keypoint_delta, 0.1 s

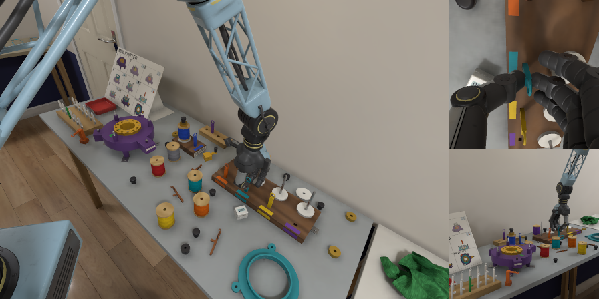R 123 568 526, 5 100 7, 65 -8 76, 3, tips 0 -9 174, 30 26 178, 0 17 175, -30 26 178. Base. Camera 645, 5 63 78, 100 -8 0

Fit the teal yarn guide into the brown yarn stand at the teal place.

R500500500503500503497500497t500500498i500501501m500496497r500500500 B500500500
